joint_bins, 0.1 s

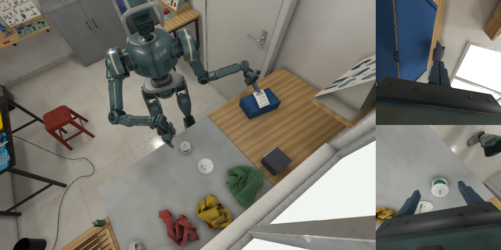R joints 56 17 -62 91 57 -96 169, 474 -29 138, 7 13 -99, -95 30 -2, 90. L joints -2 11 78 96 71 -78 22, 308 614 147, 95 10 -31, 31 2 95, 0. Torso joints 469. Base. Camera 995 41 1116, -52 4 -86, 26 96 -11

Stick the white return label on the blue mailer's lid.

128 128 128 128 128 128 128 209 127 127 130 123 131 129 121 0 128 128 128 128
